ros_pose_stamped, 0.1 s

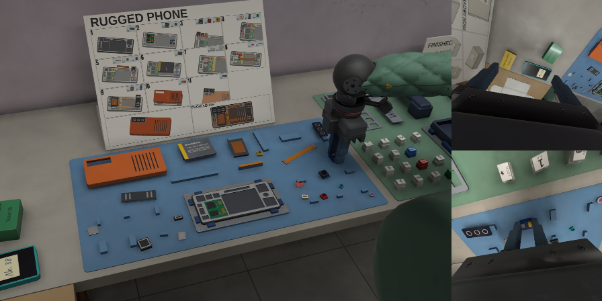R 683 -400 775, 0 0 -100, -99 17 0, 23. L 783 423 998, 0 0 -100, 0 -100 0, 110. Camera 34 266 1506, 67 -38 -64, -47 -88 4
right_pose: {position: {x: 0.6826, y: -0.4000, z: 0.7755}, orientation: {x: 0.644, y: -0.765, z: -0.001, w: 0.001}}
right_gripper: {position: 0.0234}
left_pose: {position: {x: 0.7835, y: 0.4227, z: 0.9976}, orientation: {x: -1.000, y: 0.000, z: 0.001, w: 0.001}}
left_gripper: {position: 0.1100}

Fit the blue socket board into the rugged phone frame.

right_pose: {position: {x: 0.6824, y: -0.4000, z: 0.7766}, orientation: {x: 0.644, y: -0.765, z: -0.001, w: 0.001}}
right_gripper: {position: 0.0195}
left_pose: {position: {x: 0.7833, y: 0.4227, z: 0.9978}, orientation: {x: -1.000, y: -0.001, z: 0.001, w: 0.001}}
